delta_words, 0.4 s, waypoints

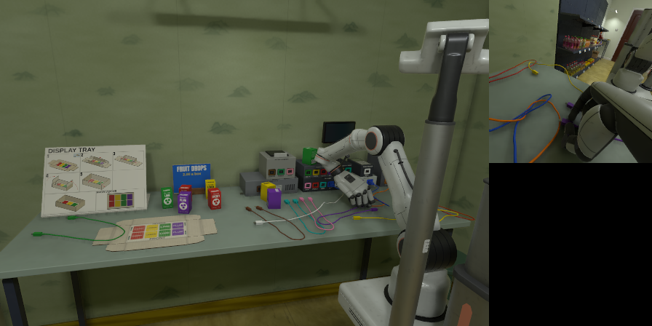R 563 568 1282, 39 91 15, 46 -5 -89, 0, tips 25 51 155, 26 79 156, 9 63 90, -14 59 80, -31 59 73. Base. Camera 1391, 0 27 96, 100 -1 0

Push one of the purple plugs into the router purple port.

R left 2 down 4 away 2 tipaway 0t501506497i501495498m500500499r500501499l501500500 B500500500
